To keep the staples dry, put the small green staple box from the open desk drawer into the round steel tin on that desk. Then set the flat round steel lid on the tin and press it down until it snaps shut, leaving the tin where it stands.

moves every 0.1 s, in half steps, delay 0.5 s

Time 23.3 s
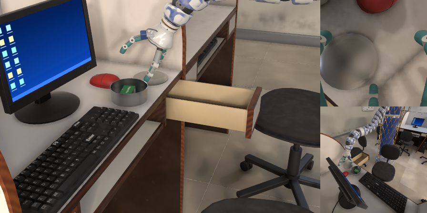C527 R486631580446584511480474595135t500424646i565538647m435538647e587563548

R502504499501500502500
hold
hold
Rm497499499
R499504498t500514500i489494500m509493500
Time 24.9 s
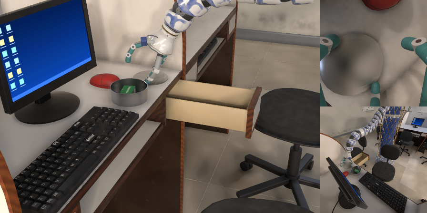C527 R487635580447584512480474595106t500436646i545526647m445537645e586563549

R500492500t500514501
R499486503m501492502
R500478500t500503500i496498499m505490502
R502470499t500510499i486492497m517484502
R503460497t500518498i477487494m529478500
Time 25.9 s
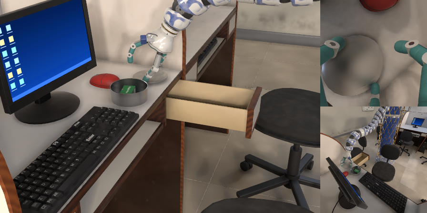C527 R486633580446583512480474594097t500442647i536521646m442538646e587564548

R501496497
hold
hold
hold
R500472487
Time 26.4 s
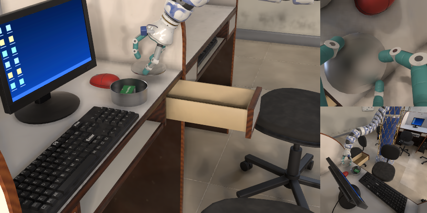C527 R486627580446583512480474594077t500442647i515509640m452542646e587562547

R493450470500498500500
R483444442497498499500
R475458415497496499500
R466476397497496499500
R464488387497496499500
R464494385497496499500
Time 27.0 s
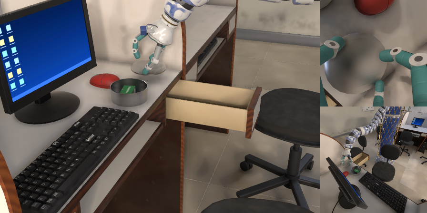C527 R486625579446583512480474594077t500442647i516510641m452543646e587561545

R464494385497496499500
R466496391e470478454
R471498404497496499500
R480510429
R490520455
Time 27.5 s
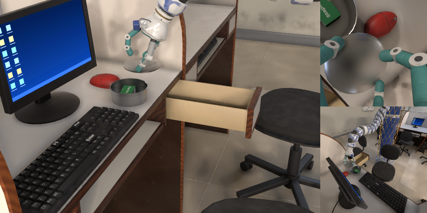C527 R480619561446584509477476594077t500442647i516510641m452543646e582558534

R497520475
R502514489
hold
hold
hold
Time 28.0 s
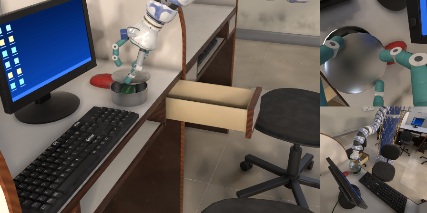C527 R473620543447585507475477594077t500442647i516510641m452543646e577555526

hold
hold
R501502497
R499506498500502500500
R499508498
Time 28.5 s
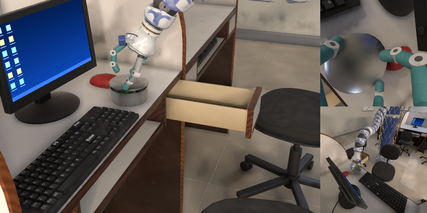C527 R473623541447585506475477594077t500442647i516510641m452543646e577556526

R502508499
R503508501
R504508500
R504510500
R506514498
R506518500
R506522500
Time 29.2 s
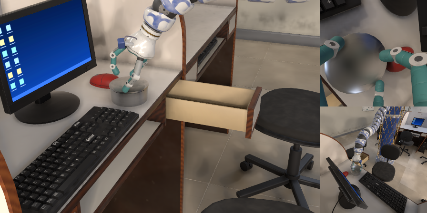C527 R473625540447585506476478594077t500442647i516510641m452543646e576556526

R506526500
R506528500502498499500
R506528500
hold
R503518503
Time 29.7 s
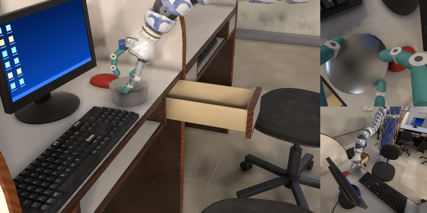C527 R473625540447585506476478595076t500443646i516510641m456546646e576557526

R501508502
R497500503
R497492503
R497486503
R497482503
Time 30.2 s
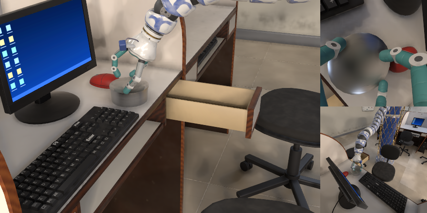C527 R474626540447585505476479595076t500445646i516510641m457548645e576557527

R498482501
hold
hold
hold
hold
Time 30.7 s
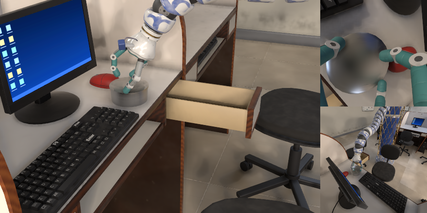C527 R473625541448585506475478594076t500443646i516510641m455545646e576556527

R504502499i501500500m520472499e496494508
R504508499t500513501i511506505m513476501e495494510
R502508499t500495502i532518508m497486503
R503504501t500485500i545526505m484493501
R501502502t500484500i538522501m483497500
R501504502t500483497m482500498
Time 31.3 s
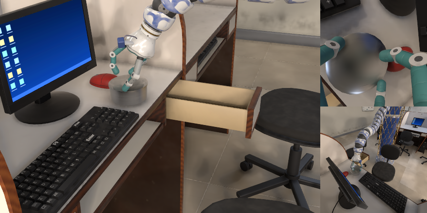C527 R473624541447585507475477594076t500443647i516510641m455545646e576556526

R501502504t500489498m482499498
Rt500498500m486497498
R501494504t500502500m497498499
Rt500505501m503498501
R501494504m505499501
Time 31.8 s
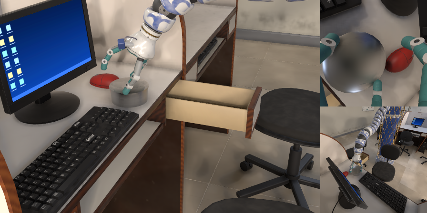C527 R473625540447585507475477594122t500428647i559534648m446541648e575555527

R501490504
R503468503
R506440500t500502500
R519422493t500501500
R534416489
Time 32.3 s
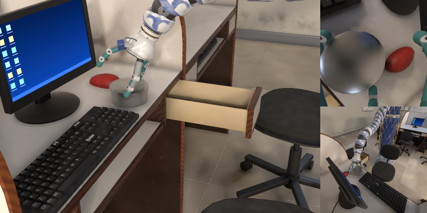C527 R472625541447585507475477594135t500424646i563537647m432537646e575555527

R549422484
R561424481
R562432483
R558446485
R543460488
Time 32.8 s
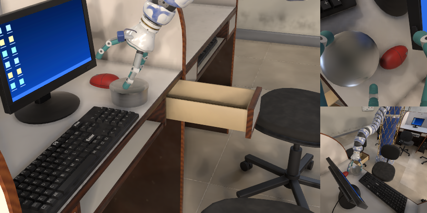C527 R474617541447585506475477594132t500427647i564537647m435537647e578555524

R527478492
hold
hold
hold
R502496499
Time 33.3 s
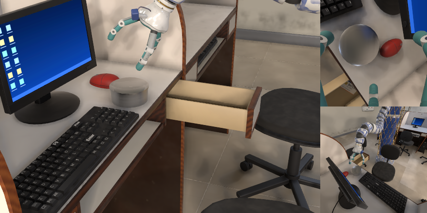C527 R483604539447584506475477594132t500426647i564537647m435537647e583556514

hold
hold
hold
hold
hold
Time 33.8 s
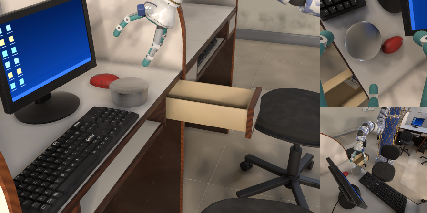C527 R486602538447585506475477594132t500426647i564537647m435537647e585557511

hold
hold
hold
hold
hold
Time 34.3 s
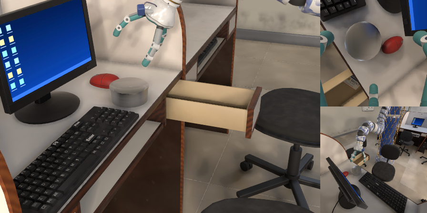C527 R486602538447585507475477594132t500426647i564537647m435537647e585557511

done
